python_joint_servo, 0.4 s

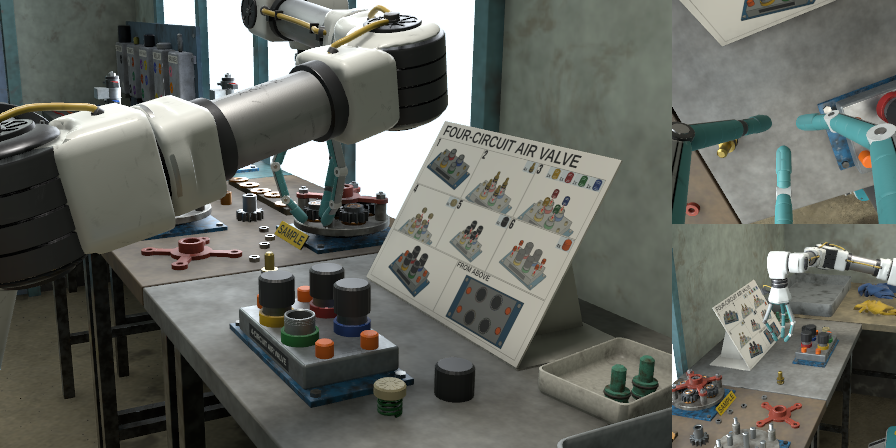R joints 113 -2 -82 86 101 -99 -126, 559 189 133, 0 0 -100, -82 -58 0, 28, tips 0 -20 199, 18 10 200, -18 10 200. Torso joints 200. Camera -18 -870 433, 48 84 -25, 87 -50 0
arm.servo_j([1.975, -0.030, -1.431, 1.505, 1.764, -1.720, -2.195])
arm.gripper.move(0.028)
arm.move_thumb(0.000, -0.020, 0.199)
arm.move_index(0.018, 0.010, 0.200)
arm.move_middle(-0.018, 0.010, 0.200)
torso.move(0.200)

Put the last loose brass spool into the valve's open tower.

arm.servo_j([1.973, -0.282, -1.435, 1.256, 1.729, -1.703, -2.272])
